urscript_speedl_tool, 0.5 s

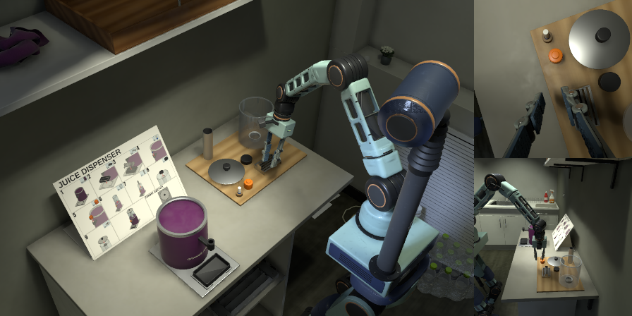R 150 1328 1431, -17 97 -17, -68 1 73, 33. Base. Camera 2245, 1 68 73, 100 -2 0

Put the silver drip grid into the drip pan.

speedl(in_tool([-0.178, 0.097, -0.045, -0.02, 0.05, 0.04]), a=5)
rq_move(188)
set_base([0.000, 0.000, 0.000])
